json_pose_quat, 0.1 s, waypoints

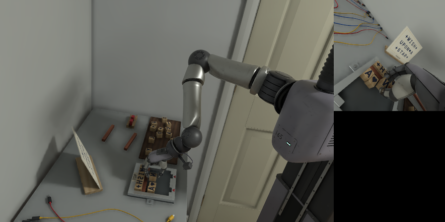R 450 -167 849, 5 -1 -100, 95 -32 5, 21, tips 13 23 104, 20 56 105, 5 56 105, -8 36 47. Base. Camera 681 500 1495, -30 -82 -48, -95 27 14
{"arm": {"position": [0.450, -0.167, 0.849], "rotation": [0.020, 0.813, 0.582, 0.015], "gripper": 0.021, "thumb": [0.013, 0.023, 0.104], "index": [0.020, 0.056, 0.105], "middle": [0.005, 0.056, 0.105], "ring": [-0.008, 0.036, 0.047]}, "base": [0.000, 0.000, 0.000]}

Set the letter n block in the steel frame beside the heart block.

{"arm": {"position": [0.450, -0.165, 0.831], "rotation": [0.020, 0.811, 0.584, 0.016], "gripper": 0.006, "thumb": [0.014, 0.030, 0.103], "index": [0.019, 0.053, 0.104], "middle": [0.005, 0.051, 0.103], "ring": [-0.008, 0.035, 0.047]}}
